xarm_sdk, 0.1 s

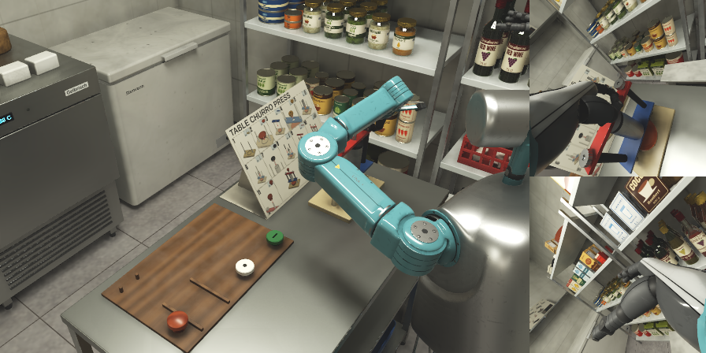R 499 -316 547, 86 50 3, 50 -86 -2, 96, tips 15 -12 123, 21 106 124, 4 106 125. L 558 34 232, 0 0 -100, -100 8 0, 0, tips 33 -78 95, 29 -110 121, 6 -41 64. Base. Camera -437 817 991, 74 -33 -59, -41 -91 0
right.set_servo_cartesian([499.2, -316.2, 547.2, -33.4, -87.8, -116.5])
right.set_gripper_position(850)
right.move_thumb(15.0, -12.0, 123.1)
right.move_index(21.2, 105.6, 124.2)
right.move_middle(4.0, 106.3, 125.3)
left.set_servo_cartesian([557.7, 34.1, 232.3, 179.8, 0.0, -94.5])
left.set_gripper_position(0)
left.move_thumb(32.9, -78.1, 94.7)
left.move_index(29.0, -109.9, 121.1)
left.move_middle(5.6, -40.5, 63.8)
base.move(0.0, 0.0, 0.0)

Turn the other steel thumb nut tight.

right.set_servo_cartesian([499.3, -316.1, 547.0, -33.3, -87.9, -116.6])
left.set_servo_cartesian([561.1, 34.3, 232.3, 179.8, 0.0, -94.6])
left.move_thumb(33.1, -78.6, 94.3)
left.move_middle(5.5, -40.6, 64.4)
